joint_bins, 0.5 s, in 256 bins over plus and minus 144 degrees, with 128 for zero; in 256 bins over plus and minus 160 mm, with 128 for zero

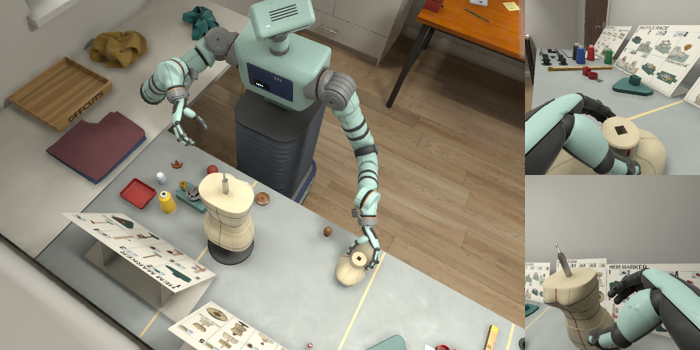R joints 74 39 -14 116 91 -100 121, 524 -28 387, 3 83 -56, 100 -3 0, 50, tips 13 8 105, 17 70 105, 3 70 105. L joints 3 32 30 109 34 -63 102, 492 553 63, 78 -18 -60, -22 -97 0, 62, tips 13 -2 105, 17 -76 106, 4 -77 105. Torso joints 175. Base. Camera 1043 446 1263, -48 -24 -85, -49 87 3

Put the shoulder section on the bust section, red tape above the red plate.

128 128 128 128 128 128 128 159 128 128 128 128 128 128 128 128 128 128 128 128 128 128 128 128 163 128 124 128 128 133 128 128 133 128 128 128 128 128
